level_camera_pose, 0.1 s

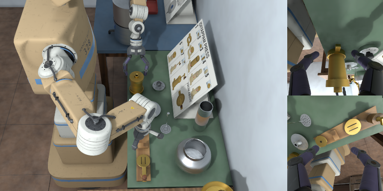R 23 1095 595, -1 98 20, -48 17 -86, 80, tips 0 -48 146, 0 48 146. L -5 1169 1010, 1 86 -51, 100 0 1, 81, tips 0 49 146, 0 -48 147. Base. Camera 1219, 2 80 59, 100 -3 0
R506774399499598520452517414080t500500500i500500500 L499792502501586449600500501081t500500500i500500500 B500500500

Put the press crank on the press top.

R507770385499599512470511405080
